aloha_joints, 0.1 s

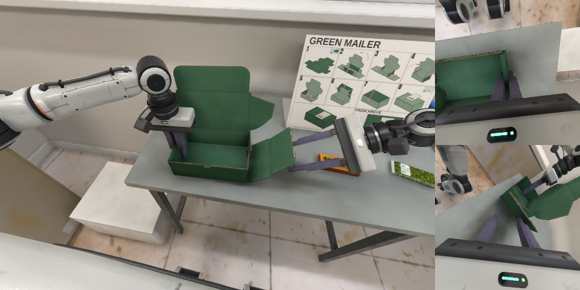R joints 70 57 -82 93 -47 58 -121, 464 -118 75, -5 83 -56, 69 43 58, 54. L joints 73 47 -76 104 81 -91 59, 452 201 22, 0 -6 -100, -6 100 -6, 9. Torso joints 259. Base. Head 12 50. Camera 145 16 464, 63 14 -77, 21 -98 0
[1.277, 0.813, -1.332, 1.823, 1.414, -1.596, 1.038, 0.07, 1.226, 0.998, -1.427, 1.630, -0.812, 1.020, -2.119, 0.42, 0.259, 0.000, 0.000, 0.000, 0.211, 0.871]

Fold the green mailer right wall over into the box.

[1.289, 0.773, -1.355, 1.810, 1.389, -1.633, 1.076, 0.00, 1.183, 0.967, -1.372, 1.641, -0.823, 1.000, -2.406, 0.42, 0.259, 0.000, 0.000, 0.000, 0.211, 0.871]
